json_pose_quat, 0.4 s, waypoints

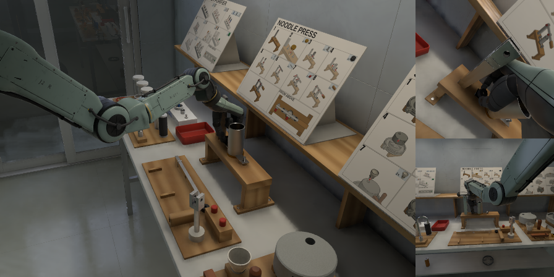R 747 311 142, 2 -13 -99, 99 15 0, 9, tips 15 36 148, 23 74 150, 8 54 76, -14 50 68. Camera 279 -692 746, 32 81 -49, 94 -35 2
{"arm": {"position": [0.747, 0.311, 0.142], "rotation": [0.048, 0.650, 0.757, -0.041], "gripper": 0.009, "thumb": [0.015, 0.036, 0.148], "index": [0.023, 0.074, 0.150], "middle": [0.008, 0.054, 0.076], "ring": [-0.014, 0.050, 0.068]}}

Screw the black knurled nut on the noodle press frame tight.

{"arm": {"position": [0.747, 0.310, 0.142], "rotation": [0.052, 0.741, 0.668, -0.054], "gripper": 0.000, "thumb": [0.027, 0.062, 0.139], "index": [0.026, 0.049, 0.140], "middle": [0.008, 0.054, 0.075], "ring": [-0.014, 0.052, 0.068]}}
